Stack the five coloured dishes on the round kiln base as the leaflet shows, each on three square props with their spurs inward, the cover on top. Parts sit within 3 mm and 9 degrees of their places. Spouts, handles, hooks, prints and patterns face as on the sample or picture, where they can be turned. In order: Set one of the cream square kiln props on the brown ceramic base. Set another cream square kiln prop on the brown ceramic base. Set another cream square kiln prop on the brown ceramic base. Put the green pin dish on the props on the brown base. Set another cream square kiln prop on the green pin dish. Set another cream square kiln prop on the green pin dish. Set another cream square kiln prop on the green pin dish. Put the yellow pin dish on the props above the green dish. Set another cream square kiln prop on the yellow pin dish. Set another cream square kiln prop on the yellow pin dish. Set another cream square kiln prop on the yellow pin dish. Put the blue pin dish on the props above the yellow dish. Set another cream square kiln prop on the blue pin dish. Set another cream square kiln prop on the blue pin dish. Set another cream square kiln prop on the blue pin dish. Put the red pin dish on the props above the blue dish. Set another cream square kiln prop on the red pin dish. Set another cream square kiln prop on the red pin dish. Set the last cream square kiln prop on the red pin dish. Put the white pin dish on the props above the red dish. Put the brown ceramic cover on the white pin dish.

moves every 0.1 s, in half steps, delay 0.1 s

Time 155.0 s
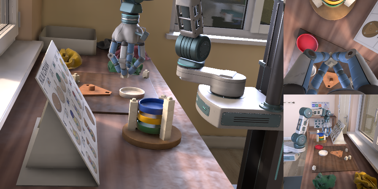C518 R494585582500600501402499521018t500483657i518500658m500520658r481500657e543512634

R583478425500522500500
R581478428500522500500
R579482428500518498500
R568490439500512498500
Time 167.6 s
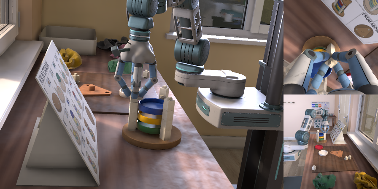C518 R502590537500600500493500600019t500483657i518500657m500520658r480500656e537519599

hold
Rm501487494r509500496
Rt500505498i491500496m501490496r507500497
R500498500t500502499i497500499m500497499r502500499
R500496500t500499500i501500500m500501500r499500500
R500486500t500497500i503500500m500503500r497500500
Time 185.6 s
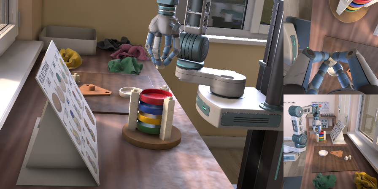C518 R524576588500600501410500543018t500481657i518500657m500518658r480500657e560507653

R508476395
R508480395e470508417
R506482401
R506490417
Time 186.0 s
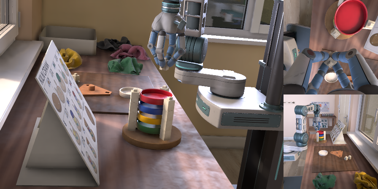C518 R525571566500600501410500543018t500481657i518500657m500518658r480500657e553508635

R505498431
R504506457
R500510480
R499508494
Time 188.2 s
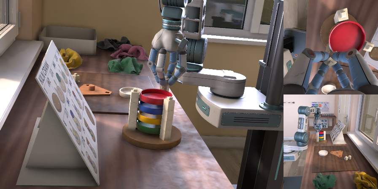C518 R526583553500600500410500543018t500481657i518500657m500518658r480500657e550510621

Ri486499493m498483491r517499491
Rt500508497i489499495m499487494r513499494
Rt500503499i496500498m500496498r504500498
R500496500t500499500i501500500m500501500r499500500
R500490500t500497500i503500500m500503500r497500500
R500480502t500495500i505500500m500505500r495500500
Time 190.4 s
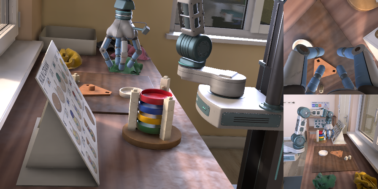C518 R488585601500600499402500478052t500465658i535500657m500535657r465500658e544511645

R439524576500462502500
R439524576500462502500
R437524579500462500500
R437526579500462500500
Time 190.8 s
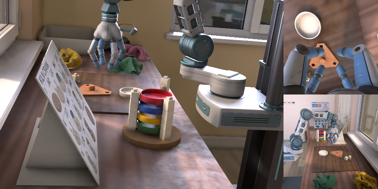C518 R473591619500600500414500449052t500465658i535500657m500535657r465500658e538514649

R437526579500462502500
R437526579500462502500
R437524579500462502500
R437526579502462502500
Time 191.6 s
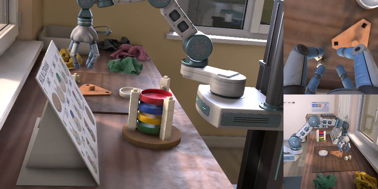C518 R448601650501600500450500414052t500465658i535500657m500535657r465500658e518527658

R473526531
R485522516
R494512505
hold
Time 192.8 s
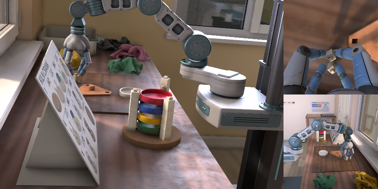C518 R440613660500600500454500411041t500471658i530500657m500531657r470500658e511534661

R500522502500502500500t500506500i495500500r506500500
R500512500t500506500i495500500m500495500r506500500
Rt500506500i495500500m500495500r506500500
Rt500506500i495500500r506500500
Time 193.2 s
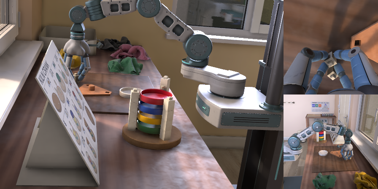C518 R440617660500600500453500412029t500478658i525500657m500526657r477500658e510536662

Rt500506500i495500500m500495500r506500500
Rt500501499i495500500m500495500r501500499
Rt500503498i496500498m500496498r505500497
Rt500507496i490500495m500490495r511500494
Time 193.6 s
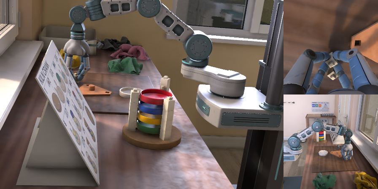C518 R440617661500600500453500412021t500482658i521500658m500522658r480500659e510536662

R500498500t500511495i485500492m500485492r517500492
R500490500t500511495r516500492
R500480500
R500462498
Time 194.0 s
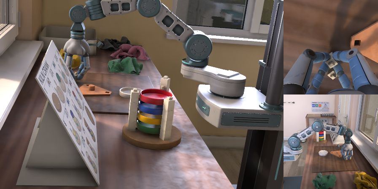C518 R440617661500600500453500412019t500483657i520500657m500521657r482500657e510536662

R501444494
R514432475500498500500
R525430449500496500500
R537440426500492500500
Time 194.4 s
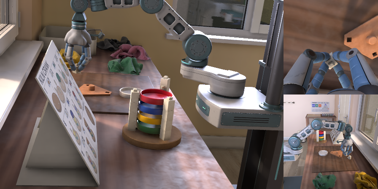C518 R442604657500600500454499411019t500483657i520500657m500521657r482500657e513532660

R544456413500488498500
R549466409500484498500
R549472405500484498500
R549474403500484500500
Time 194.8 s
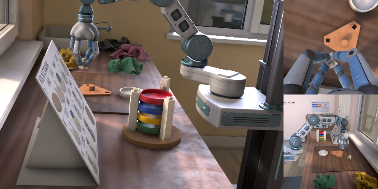C518 R451595639500600500462500407019t500483657i520500657m500521657r482500657e521524654

R549476403500482500500
R549474405500482498500
R549474407500484498500e523490470
R549474405500484498500e521494470
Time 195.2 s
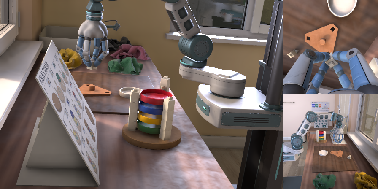C518 R460591621500600500472500404019t500483657i520500657m500521657r482500657e528519646

R549474405500482500500
R549474403500482500500
R549474403500482500500
R549474407500484498500
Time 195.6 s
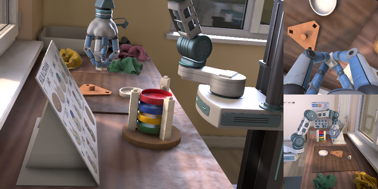C518 R470585601500600500485500401019t500483657i520500657m500521657r482500657e532517638

R547474405500484498500
R547474405498482500500
R549476405498482500500
R549474407500484500500
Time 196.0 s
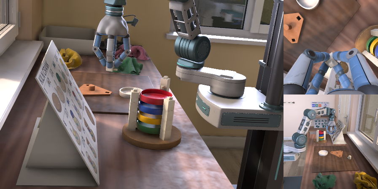C518 R482579578500600500499500400019t500483657i520500657m500521657r482500657e534516629

R547476405500484500500
R549474403500482500500e494522440
R549474405500482500500e492528437
R547478409500486500500e498524434
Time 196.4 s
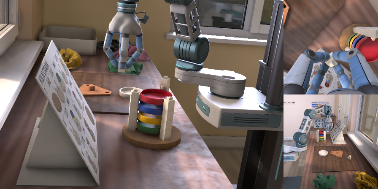C518 R492574558500600500511500401019t500483657i520500657m500521657r482500657e535518617

R546482411500488500500
R541488424
R530496441
R518506462
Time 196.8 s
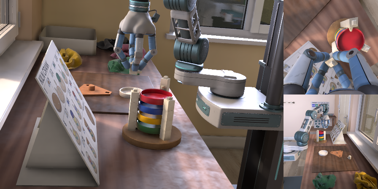C518 R501570541500600501518501402019t500483657i520500657m500521657r482500657e535522603

R510510479
R503508494498498500500
hold
hold
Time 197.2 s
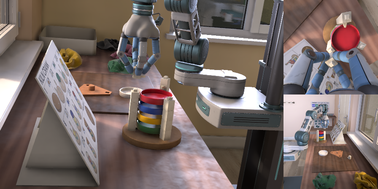C518 R503572537500600500518500402019t500483657i520500657m500521657r482500657e536523599

hold
R500504500
R500512502
R498524502500496500500
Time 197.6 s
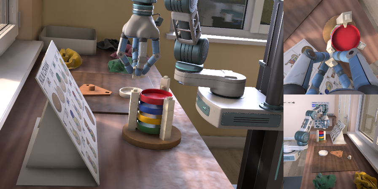C518 R503572537500600500519500402019t500483657i520500657m500521657r482500657e536523600

R498532504500494500500t500509495i485500492m499485492r514500493
R498532502500494500500
R500528502500496500500
R500522500e504496502
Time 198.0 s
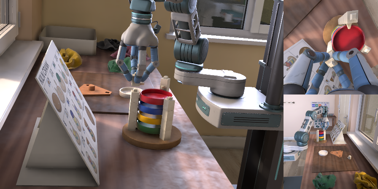C518 R503578538500600500522500402019t500483657i520500657m500521657r482500657e536523601

R500516500e506492497
R500512500
R500510502
R500506502
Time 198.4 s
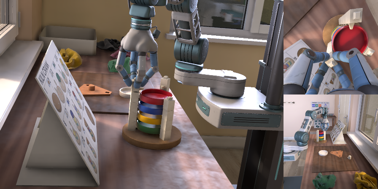C518 R503583538500600500523500403019t500483657i520500657m500521657r482500657e536523601

hold
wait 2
R500498500t500505498i493500497m500493497r507500497
R500496500t500499500i499500500m500499500r501500500
R500488500t500498500i502500500m500502500r498500500
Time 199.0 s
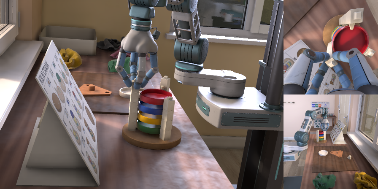C518 R503583538500600500523500403020t500483657i520500657m500521657r481500657e536523602

R498476502t500496500i504500500m500504500r496500500
R495458509t500489500i510500500m500511500r489500500
R488448521t500484500i515500500m500515500r484500500
R471464549500502500500t500488500i511500500m500509500r488500500
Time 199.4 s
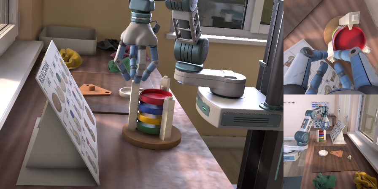C518 R502576539500600500522500403035t500475657i527500657m500528657r474500658e536522602

R451488577500506500500
R441508594500512500500i501500500e502466558
R443520596500516500500e501468556
R445526594502518500500e497482553
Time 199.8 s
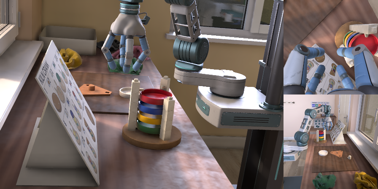C518 R492574555500600500517500401051t500465657i535500657m500535657r465500658e535518611

R441528596500520498500
R441526594500520500500
R443528594500520500500
R443528594500520500500
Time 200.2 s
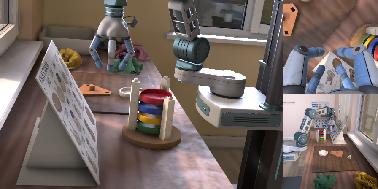C518 R480580575500600500503500400051t500465657i535500657m500535657r465500658e533515622

R441528596500520500500
R441526594502520502500
R443526594502520500500
R443528592500520500500
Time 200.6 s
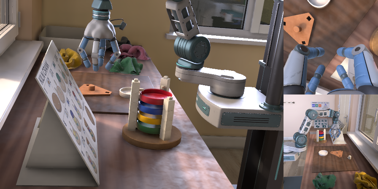C518 R469586592500600500490500401051t500465657i535500657m500535657r465500658e530516631

R441528594500520500500
R443528594500520502500
R443528594500520502500
R443526594500520502500
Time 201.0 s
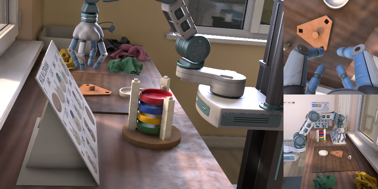C518 R455592614500600500474500404051t500465657i535500657m500535657r465500658e523519638

R441526594500520500500
R441528592500520500500
R443528594502520502500
R443528592502518502500
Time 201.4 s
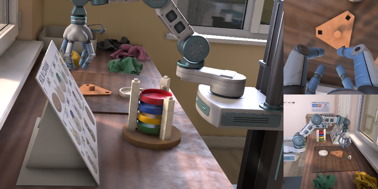C518 R445597632501600499462500408051t500465657i535500657m500535657r465500658e515525645

R444528588500516502500
R451532577500510502500
R464532562500506502500
R477526536
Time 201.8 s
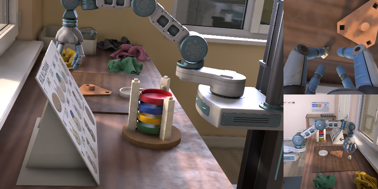C518 R432604652500600500451500413051t500465657i535500657m500535657r465500658e505535651

R488520517
R495512507
hold
hold
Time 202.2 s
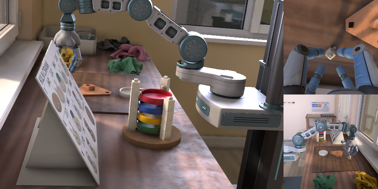C518 R430608656500600500451500413051t500465657i535500657m500535657r465500658e502539654

R500498498
hold
R500504498t500504500i495500500m500496500r506500500
R500516500
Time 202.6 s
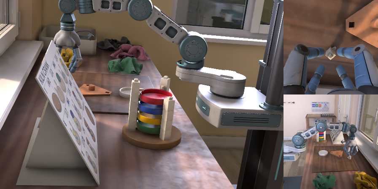C518 R430608656500600500451500413051t500466657i535500657m500535657r465500658e502539653

R500528500t500504500i495500500m500496500r506500500
R500536500t500504500i495500500m500496500r506500500e495516509
R498536500t500504500i495500500m500496500r506500500e497514506
R500528502t500504500i495500500m500496500r506500500e494510505
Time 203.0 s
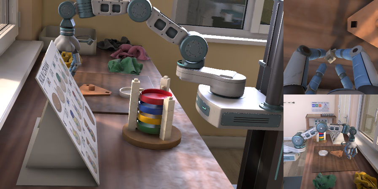C518 R430614656500600500451500413040t500471657i528500657m500530657r473500658e502541654

R500516500t500504500i495500500m500496500r506500500
Rt500504500i495500500m500496500r506500500
R500502500t500504500i495500500m500496500r506500500
Rt500504500i495500500m500496500r506500499
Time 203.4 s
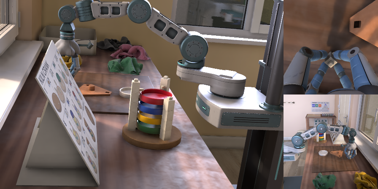C518 R430617656500600500451500413030t500476657i523500657m500525657r480500658e501542655

Rt500504500i495500500m500496500r503500499
Rt500505500i500500499m500496500r501500499
Rt500505500i501500499m500496500
Rt500499500m500495500
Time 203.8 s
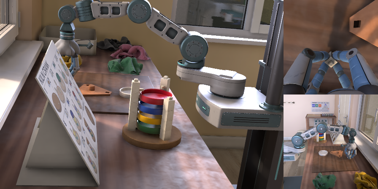C518 R430617656500600500451500413022t500480657i521500658m500521657r481500658e501542655

R500496500t500502499i494500498m500497499r505500498
R500486500t500506496i488500495m500491495r511500495
R502468500t500511495i483500493m500487493r516500492
R504446498m500486493r516500492
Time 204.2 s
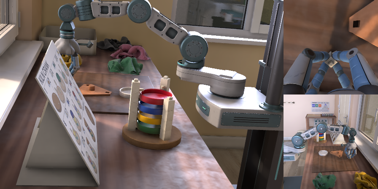C518 R430616656500600500451500413019t500481657i520500657m500519657r482500657e501542654

R512432483500496500500
R532430457500490500500
R548440437500480498500
R553454430500470498500
